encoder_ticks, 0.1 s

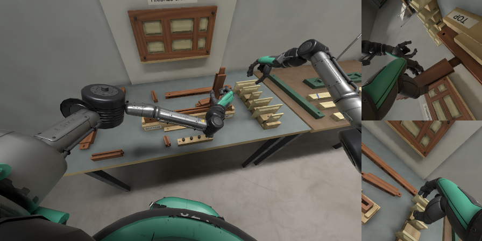R joints 71 30 -39 50 70 -59 -28, 723 -253 974, 15 10 -98, 85 49 18, 42, tips 15 18 124, 24 75 126, 6 75 125, -10 40 66, -21 39 60. L joints 78 12 -106 89 -24 -70 21, 601 -66 962, 92 40 -2, -40 92 0, 29, tips 15 -30 125, 24 -75 125, 3 -75 124, -10 -40 66, -21 -39 60. Torso joints 270. Base. Head 10 46. Camera 121 14 1318, 62 12 -78, 17 -99 -2
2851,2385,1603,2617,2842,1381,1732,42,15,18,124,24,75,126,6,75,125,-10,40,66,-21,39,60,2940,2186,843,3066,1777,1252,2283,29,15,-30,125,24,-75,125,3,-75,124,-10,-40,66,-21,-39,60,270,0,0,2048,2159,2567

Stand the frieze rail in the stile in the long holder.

2851,2385,1603,2618,2841,1381,1732,42,15,18,124,24,75,126,6,75,125,-10,40,66,-21,39,60,2936,2186,841,3064,1772,1254,2286,15,16,-44,122,23,-68,124,4,-69,122,-10,-40,66,-21,-39,60,270,0,0,2048,2159,2567
